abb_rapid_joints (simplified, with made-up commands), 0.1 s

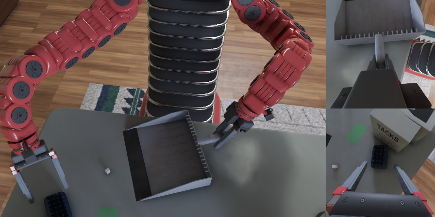R joints -13 18 25 9 -126 29 -60, 724 -289 57, 41 29 -87, 58 -82 0, 80. L joints 10 3 30 30 89 -31 -45, 484 148 30, 18 -44 -88, -93 -37 0, 22. Torso joints 635. Camera 1020 64 850, -61 -9 -79, -15 99 0
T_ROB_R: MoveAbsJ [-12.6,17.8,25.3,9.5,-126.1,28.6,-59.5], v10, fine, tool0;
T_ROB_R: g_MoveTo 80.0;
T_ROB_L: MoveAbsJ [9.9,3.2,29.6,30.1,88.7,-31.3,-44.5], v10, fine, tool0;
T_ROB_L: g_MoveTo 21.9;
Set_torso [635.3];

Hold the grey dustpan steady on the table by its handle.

T_ROB_L: MoveAbsJ [5.6,3.4,29.3,30.5,85.8,-31.3,-37.4], v200, fine, tool0;
T_ROB_L: g_MoveTo 0.4;
